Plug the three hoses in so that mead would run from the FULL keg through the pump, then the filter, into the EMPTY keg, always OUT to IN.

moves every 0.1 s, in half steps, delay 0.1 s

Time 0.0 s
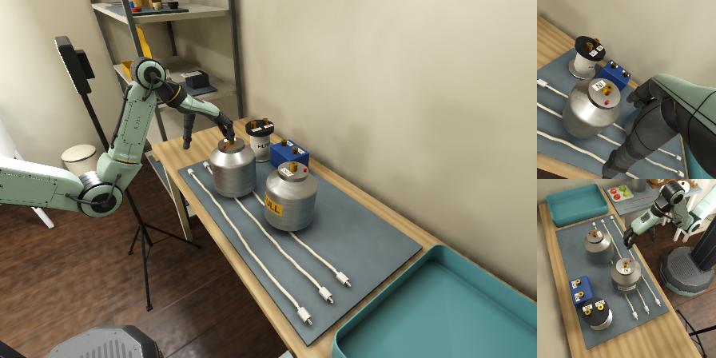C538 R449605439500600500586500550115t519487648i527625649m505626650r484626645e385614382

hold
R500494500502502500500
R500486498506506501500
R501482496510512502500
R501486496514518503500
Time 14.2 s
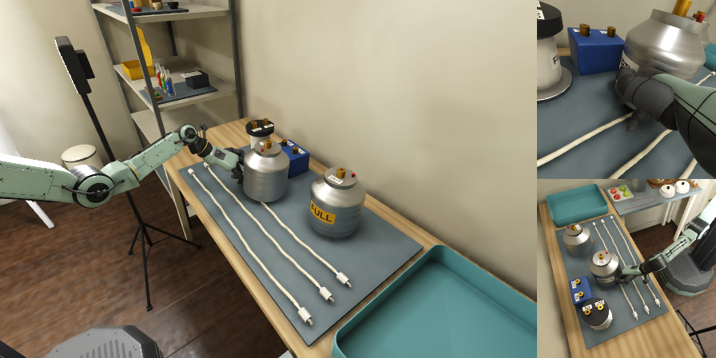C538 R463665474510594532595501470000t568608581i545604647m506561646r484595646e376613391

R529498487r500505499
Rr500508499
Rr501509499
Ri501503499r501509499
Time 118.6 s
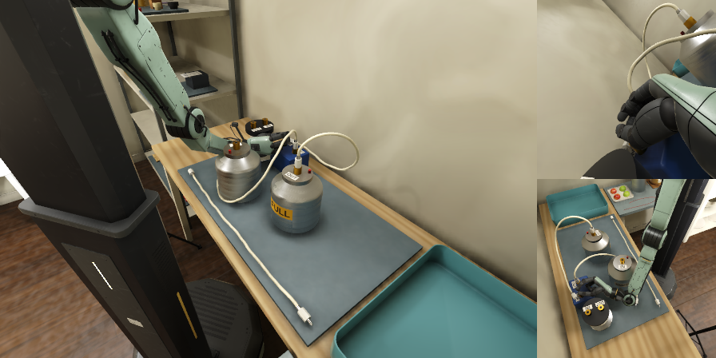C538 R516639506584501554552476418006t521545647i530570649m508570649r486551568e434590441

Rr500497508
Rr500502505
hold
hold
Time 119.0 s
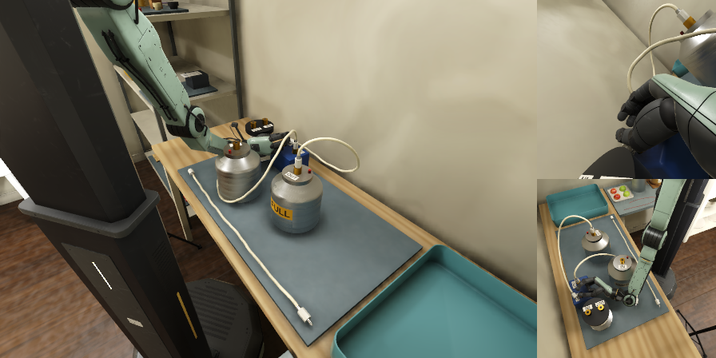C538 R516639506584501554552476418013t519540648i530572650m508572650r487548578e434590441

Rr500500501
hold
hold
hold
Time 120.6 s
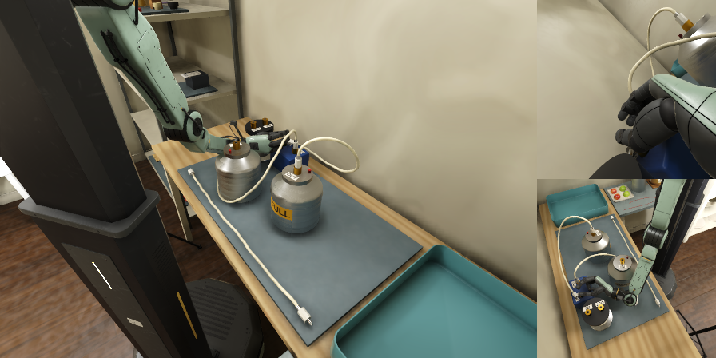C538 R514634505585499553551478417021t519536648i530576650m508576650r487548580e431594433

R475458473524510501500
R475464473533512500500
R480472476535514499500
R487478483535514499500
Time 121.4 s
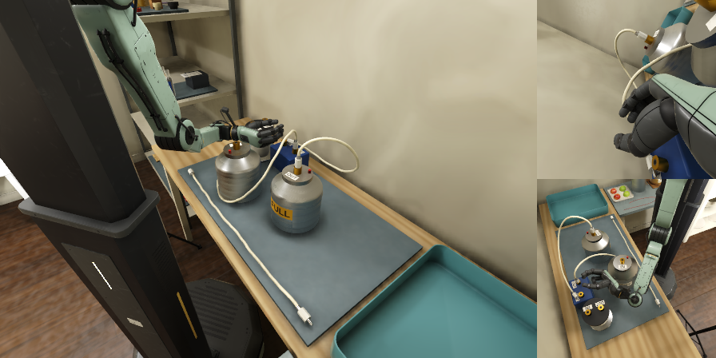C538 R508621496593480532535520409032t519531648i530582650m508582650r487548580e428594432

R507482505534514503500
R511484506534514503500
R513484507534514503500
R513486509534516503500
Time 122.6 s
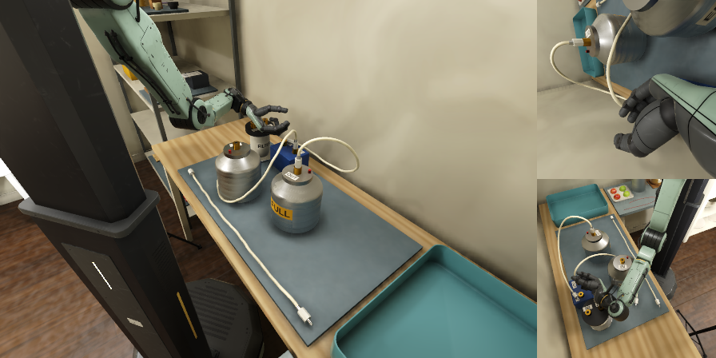C538 R516613498596480481507583445032t519531648i530582650m508582650r487548580e437585450

R513502505532514502500
R511500506532516502500
R511502506532518504500
R513502507532518504500
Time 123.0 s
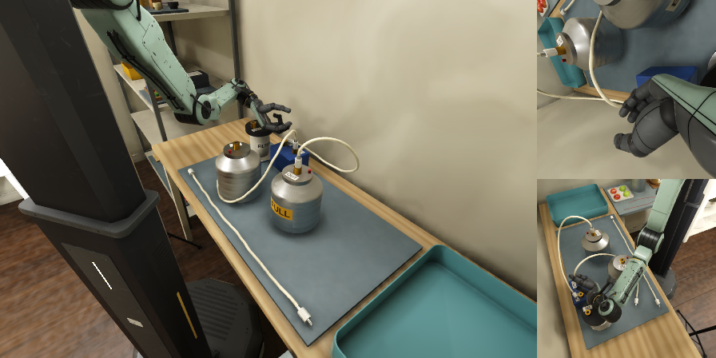C538 R518614498593488465500594467032t519531648i530582650m508582650r487548580e440583453

R511502508532518504500
R511504508531518506500
R511502508531518506500
R509504508532518504500
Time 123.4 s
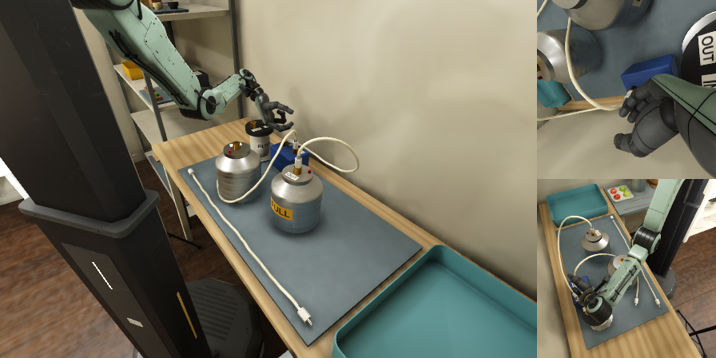C538 R521615500587501451493599491032t519531648i530582650m508582650r487548580e444580455

R509504508530520504500
R509502508529520506500
R509504508529520506500
R509504508529522506500
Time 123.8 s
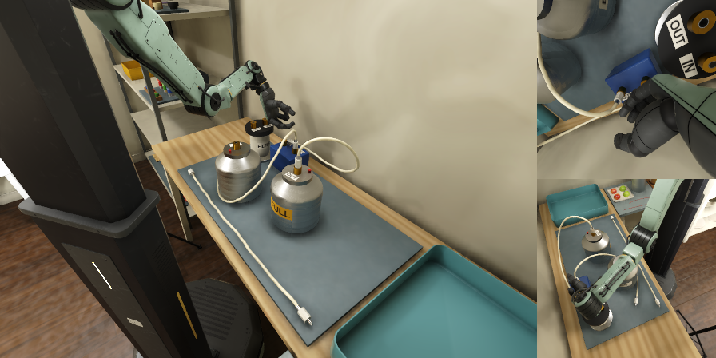C538 R522617501579517441490598515032t519531648i530582650m508582650r487548580e448578456

R509502508531522506500
R509502508529522508500
R507504507529520508500
R507504507529522506500
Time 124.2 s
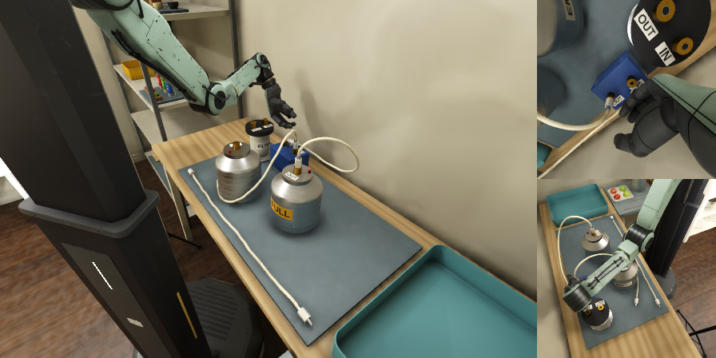C538 R523619503566535434490592538032t519531648i530582650m508582650r487548580e452577456

R507504505527522505500
R507502507529522506500
R507504507529522508500
R507504505527522507500
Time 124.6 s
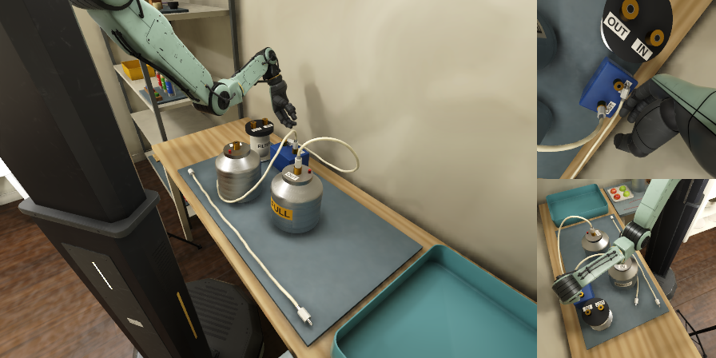C538 R524620504553552433495580559032t519531648i530582650m508582650r487548580e456577454

R507502507527522507500
R505502507529524508500
R505502507529524506500
R507504505527522505500
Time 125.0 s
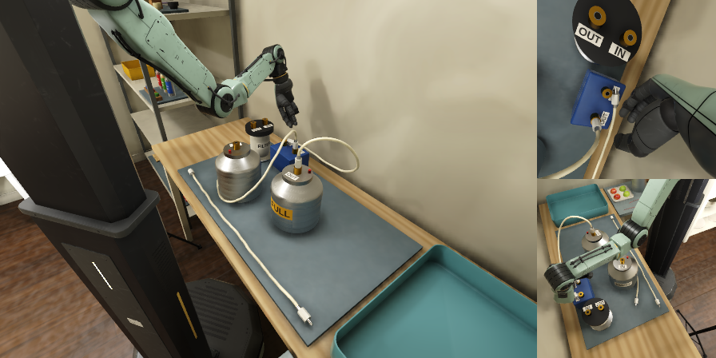C538 R525622506538569438503566575032t519531648i530582650m508582650r487548580e458578450

R505504507527522507500
R505504507527524507500
R505504505527524507500
R505506503527524507500
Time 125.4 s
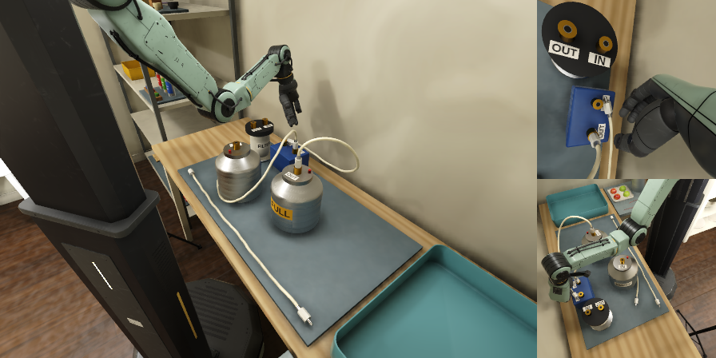C538 R525623508524582448515549586032t519531648i530582650m508582650r487548580e460580446

R505506503527524507500
R506508501527522507500
R508508500529522508500
R509510496527524507500
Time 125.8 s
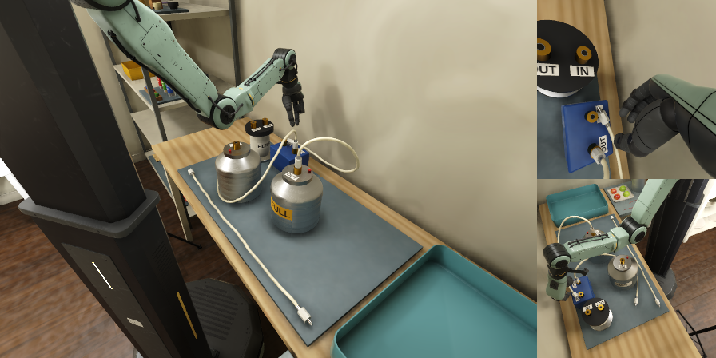C538 R526625509511593464528532590032t519531648i530582650m508582650r487548580e459584439

R509510494527524509500
R508514491527524509500
R510516490527524507500
R509520485527522507500
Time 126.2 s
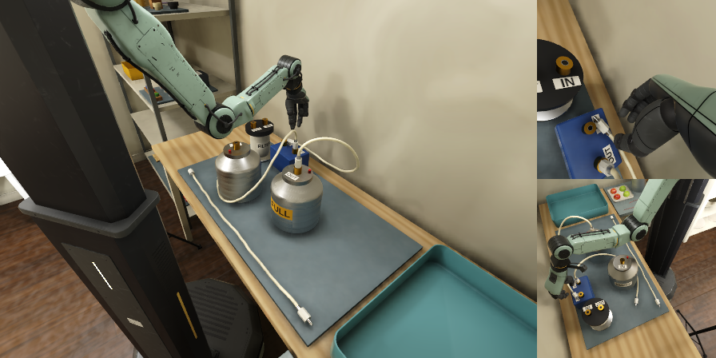C538 R527628509500599483543516589032t519531648i530582650m508582650r487548580e457588432

R509522484527522507500
R509532484523520507500
R507544487518514504500
R504538493510508502500
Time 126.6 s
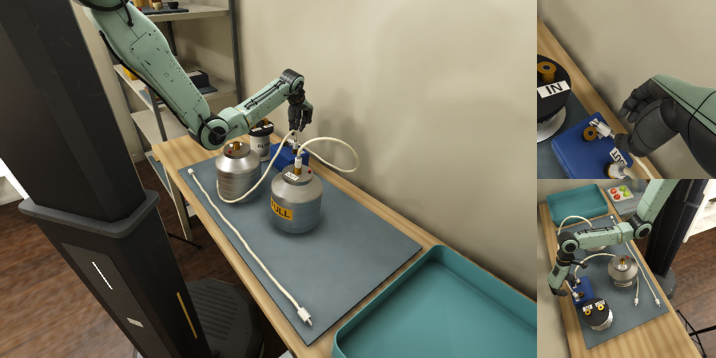C538 R529634506493600502557502582032t519531648i530582650m508582650r487548580e453592424

R500518498504504501500
hold
hold
hold
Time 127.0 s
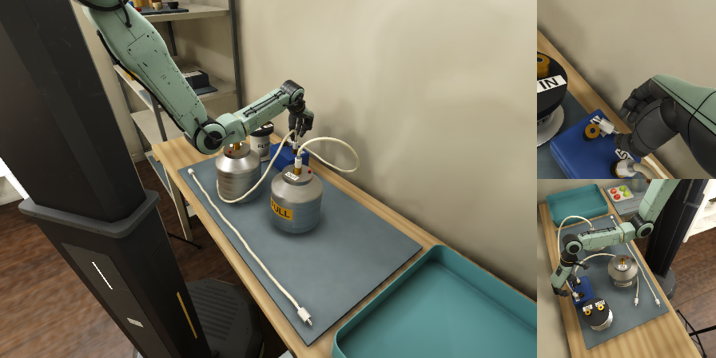C538 R530638506493600505559500581032t519531648i530582650m508582650r487548580e453592423

R495512503
R488524508
R486528509
R488528510
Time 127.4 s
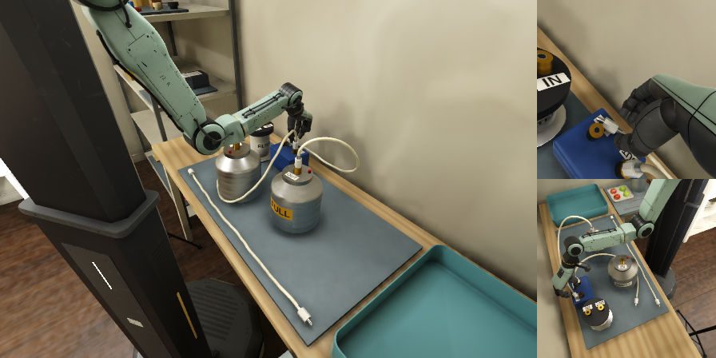C538 R528642507493600505559500581032t519531648i530582650m508582650r487548580e451593423

R493526507
R495524503
R498514502
hold
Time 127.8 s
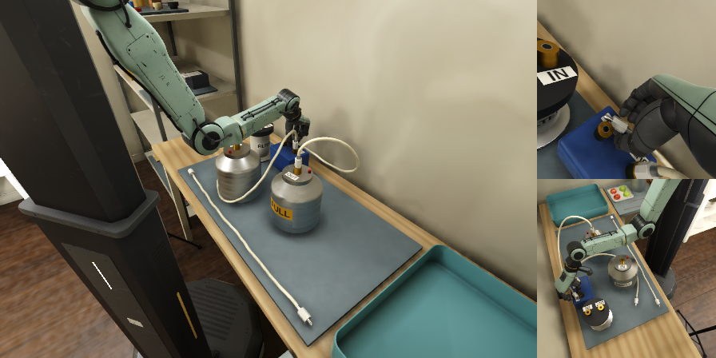C538 R527647508493600505559500581032t519531648i530582650m508582650r487548580e451593423

hold
Rt500502500i500497500m500499500
Rt500505500i500494500m500495500
Ri500494500
Rt500504500i500494500m500495500
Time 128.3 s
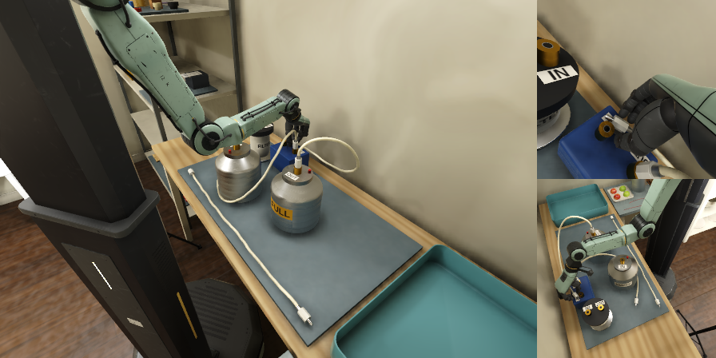C538 R526647508493600505559500581024t519534648i531577650m508578650r487548580e451593423

Rt500504500i500494500m500495500
Ri500494500m500495500
Rt500499500i500499499m500495500
Rm500494500
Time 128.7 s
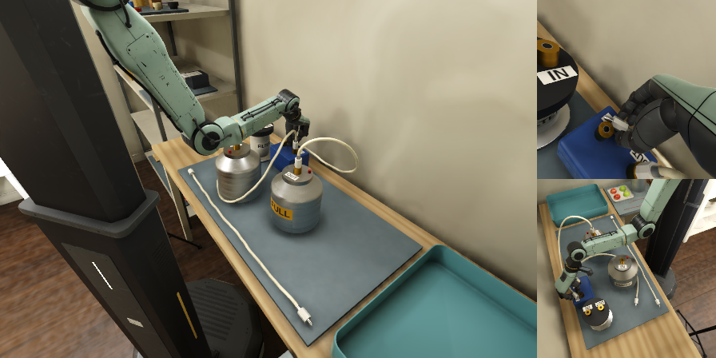C538 R527646509493600505559500581019t519536649i531573651m508574650r487548580e451593423

Rm500494499
Rm500493499
Rm500492499
R498502498m500497499
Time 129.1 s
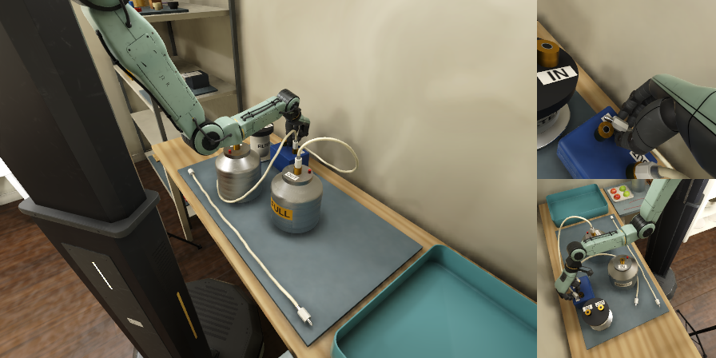C538 R527646509493600505559500581018t519534649i531574650m508570651r487548580e451593423

Rt501508498i500498499m500497498r500500499
Rt502515496i499495498m499495496r500500496
R500498500t502519495i499492498m499492496
R500480500r500500496
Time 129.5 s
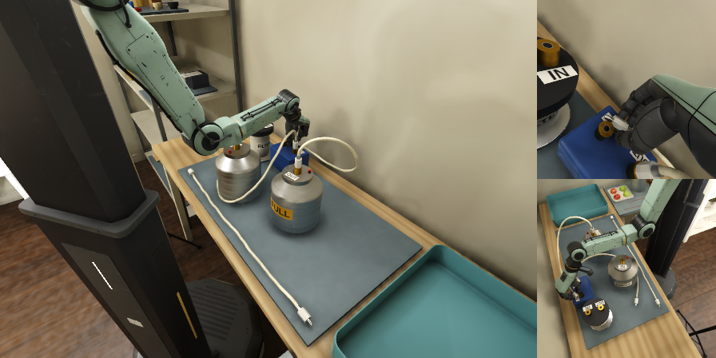C538 R526646508493600505559500581015t520537648i531573649m508569649r487548577e451593423

R500458500t501516496r500500497
R488450498502498498500t502517495m500491496r500500497
R475456491502494498500r500500497
R458476484502490498500i498491497r500501497
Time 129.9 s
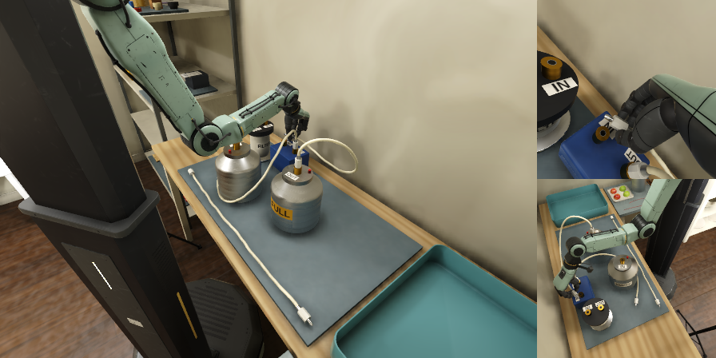C538 R524637507494600506557498582014t520538648i531573650m509569650r487548573e449594422

R447492481505488497500
R439500478507486497500r500501497
R439502478507486497500
R441504478504488499500r500501497
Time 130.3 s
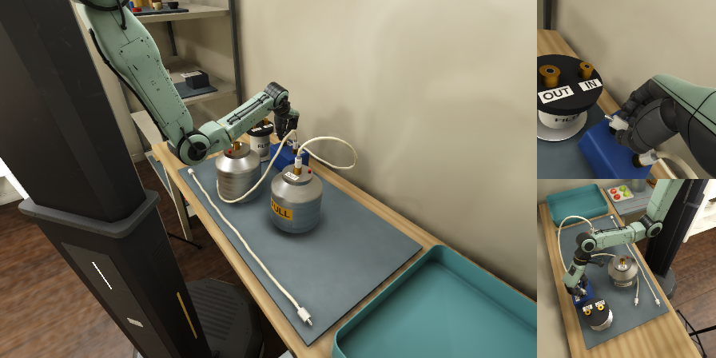C538 R511636503496599510549493587014t520538648i530573650m509569650r487550570e439598414

R443506479504488499500
R453520482504490499500
R462538488504492499500r499502499
R479546494
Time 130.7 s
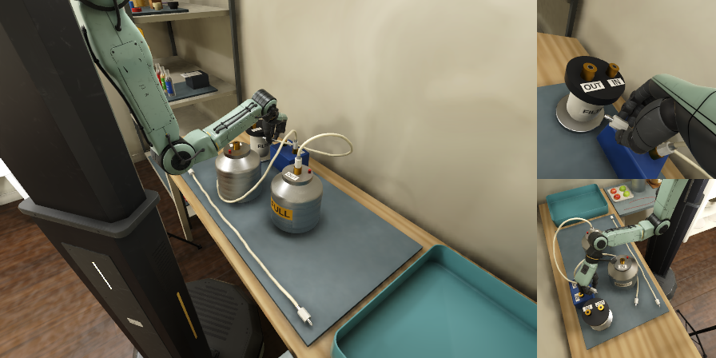C538 R502639500497599513543490590014t520538648i530573650m509569650r487550568e432599408

R492542498
R500524502
hold
hold
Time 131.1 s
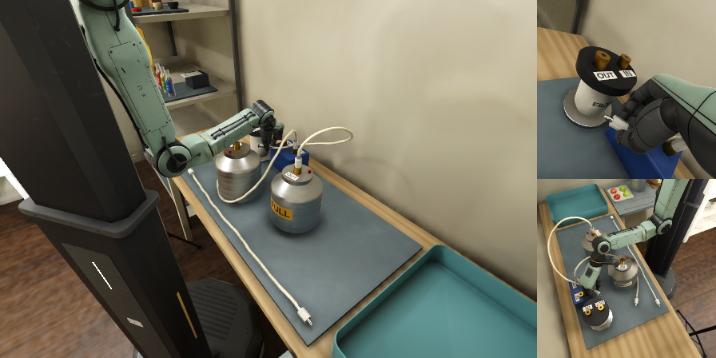C538 R500647499497599513542489590014t520538648i530573650m509569650r486552567e429600406

R500500498
hold
hold
hold
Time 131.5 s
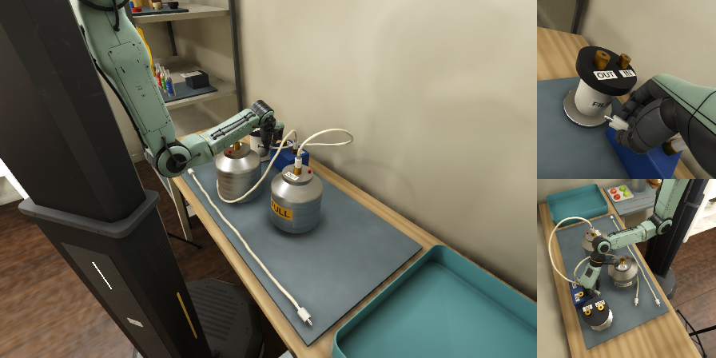C538 R500647499497599513542489590014t520538648i530573650m509569650r486552567e429600406

Rt501510498i499495499m499495498
Rt500501500i500499500m500499500
Rt500499500i500501500m500501500
hold
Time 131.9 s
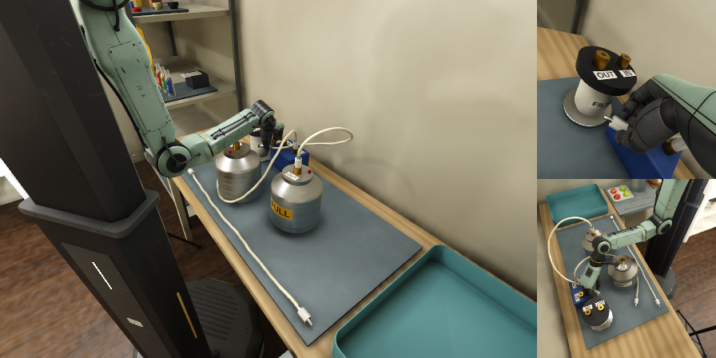C538 R500647499497599513542489590016t519536649i530573650m509570650r486552567e429600406

Rt500500499i500502500m500501500
Rt500499500i500502500
Rt500496500i500505500m500504499
Rt500491500i500507500m500512499r500498505
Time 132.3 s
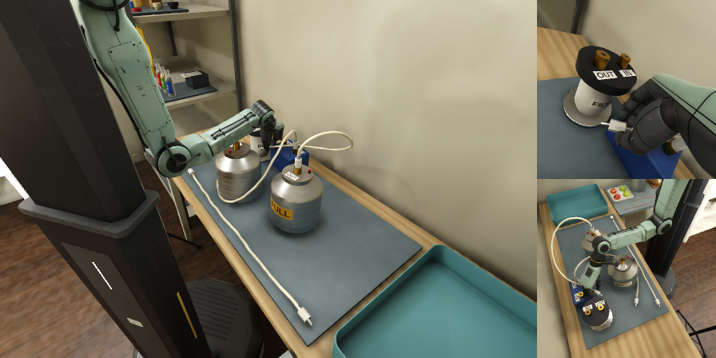C538 R500647499497599513542489590021t519534648i530576650m509573650r486552567e429600406

Rm499513499r500499506
Rt500497500i500504500m499508500r500499506
Rt500501500m500501500r500499506
Rr501499505
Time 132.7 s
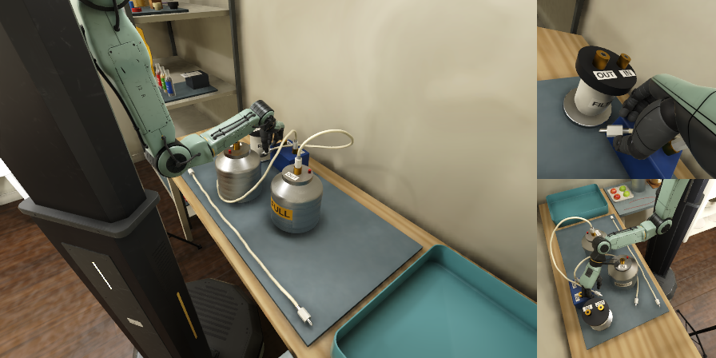C538 R500647499497599513542489590036t519527648i530582650m508584649r486551573e429600406

R500488498r501498505
R505462497500502502500
R510444490501510504500r500499502
R516438481500522508500
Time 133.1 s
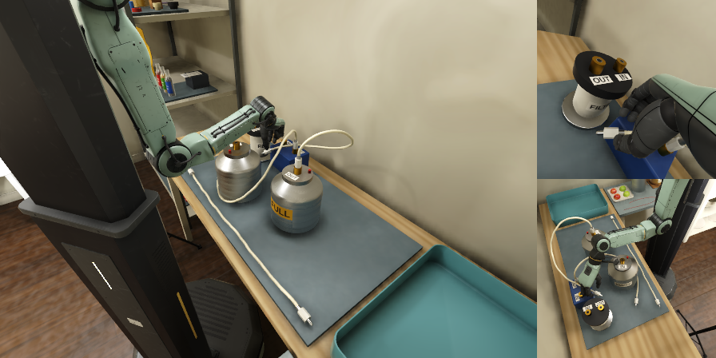C538 R501639498496599514545489589034t519529648i530582650m509583649r487548579e430600406

R517446475500530510500
R515462476502532513500
R512476482501534515500
R509482487501536515500
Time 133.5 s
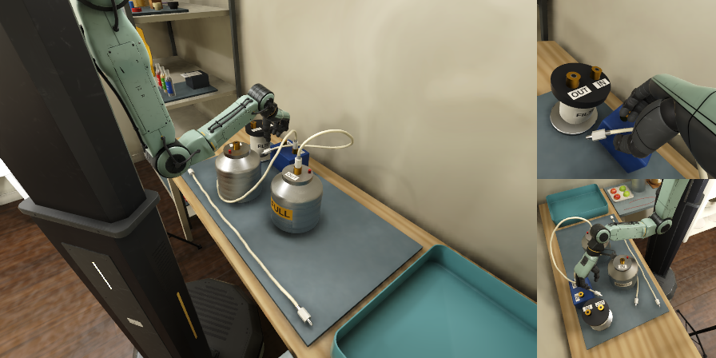C538 R504630493490598517566494575034t519529648i530582650m509583649r487548579e429600405

R503486495501534515500
R498488500501534515500
R495486503503534515500
R493486505503534515500
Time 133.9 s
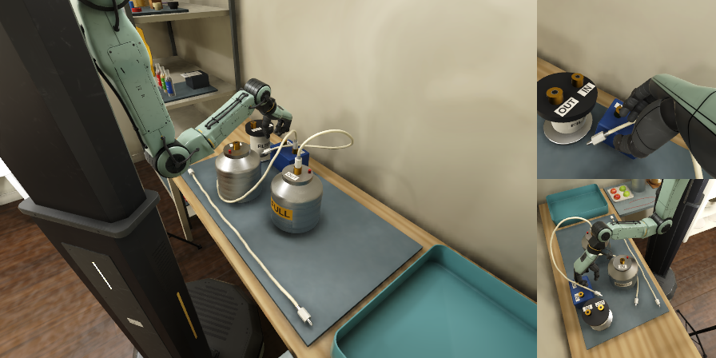C538 R504628493485596521582500557034t519529648i530582650m509583649r487548579e429600405

R493490505502534513500
R493492507502534513500
R493492507503534515500
R493494505505534515500
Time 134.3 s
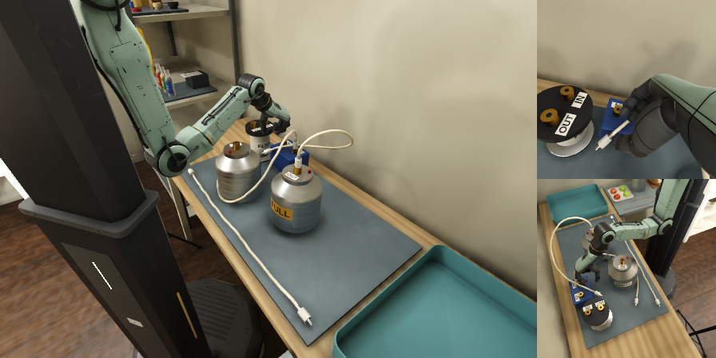C538 R502625495481594530595510531034t519529648i530582650m509583649r487548579e429600406

R495496503504534513500
R495500503504534513500
R496502501504534513500
R496504501504534513500
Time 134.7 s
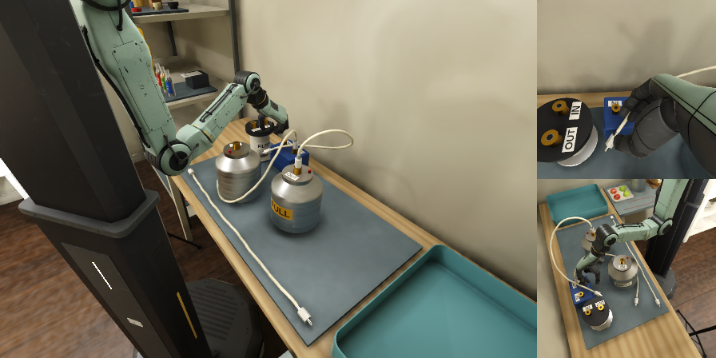C538 R501625495480590538598519506034t519529648i530582650m509583649r487548579e429599407

R496504501502534513500
R496506499502534511500
R498508500502536511500
R498512498502536511500
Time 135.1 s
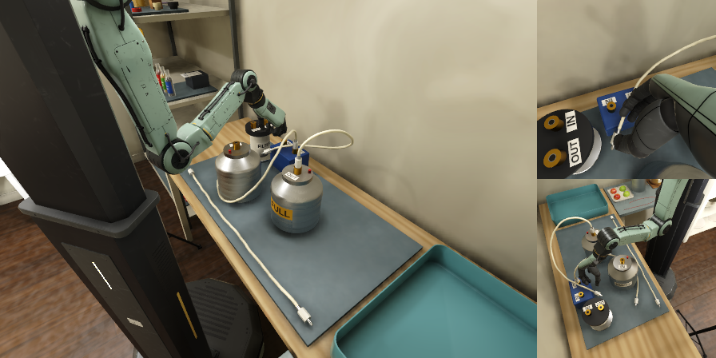C538 R500626496484588545594528480034t519529648i530582650m509583649r487548579e429599409

R498512498502534509500
R498514498502534509500
R498514498502536509500
R499514496502536509500
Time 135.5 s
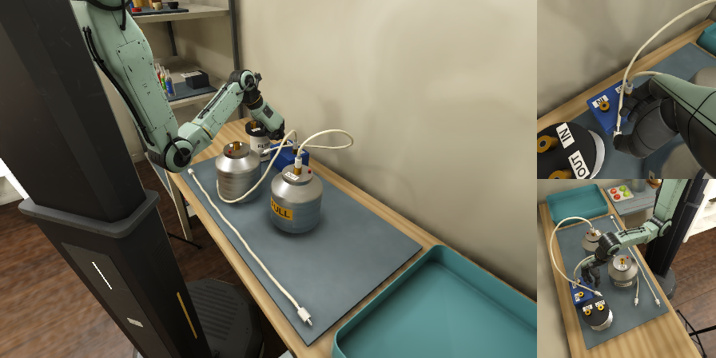C538 R500629495491586551583535456034t519529648i530582650m509583649r487548579e430599411

R501516496502536509500
R501518496502536509500
R501518494500536508500
R499520494500536508500
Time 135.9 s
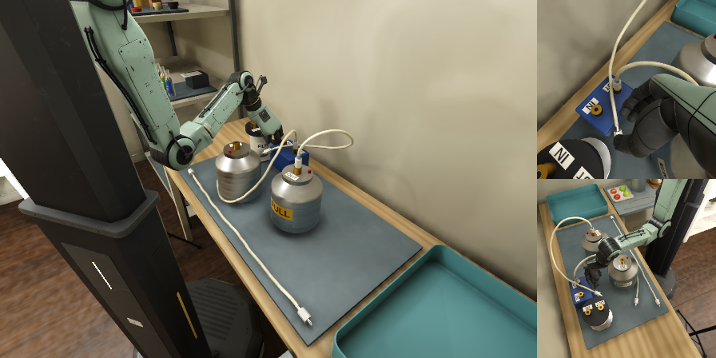C538 R501633494500584554565540436034t519529648i530582650m509583649r487548579e431599413

R499518496501536506500
R499518494501536506500
R499518494500536508500
R499516494500536508500
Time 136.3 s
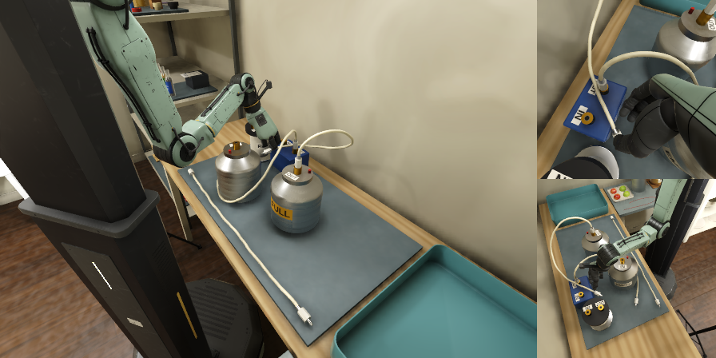C538 R501637493511584553542544421034t519529648i530582650m509583649r487548579e432598416

R499514496498536508500
R497514495498534508500
R495518495498532508500
R495522495498526508500
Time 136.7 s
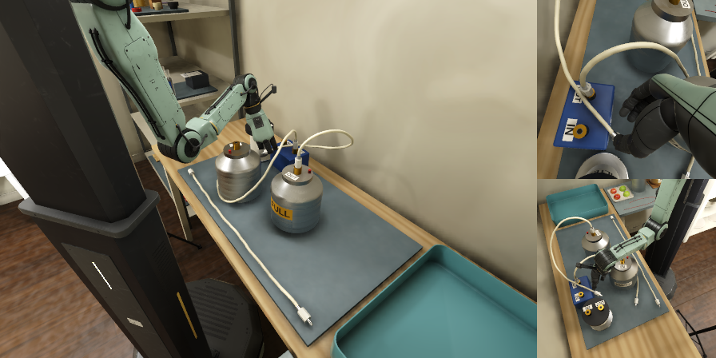C538 R501640492520585548517546413034t519529648i530582650m509583649r487548579e435597420

R495518497499516506500
R496510497
hold
R500500500500500500500
